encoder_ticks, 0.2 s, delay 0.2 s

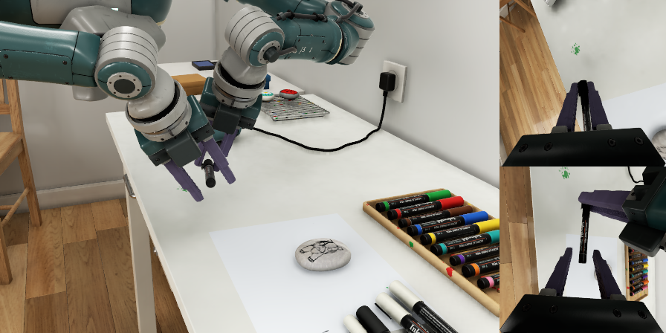R joints 75 2 -95 79 -72 60 -110, 239 135 106, -36 48 -80, 14 88 46, 38. L joints 41 55 -58 129 93 -101 47, 139 160 99, -47 -14 -87, 31 90 -31, 17. Torso joints 518. Camera 856 -41 390, -87 33 -38, 35 94 0
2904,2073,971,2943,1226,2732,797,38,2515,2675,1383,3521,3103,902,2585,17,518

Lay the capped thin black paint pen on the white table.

2913,2080,977,2954,1231,2739,802,38,2514,2679,1382,3517,3103,899,2586,0,518
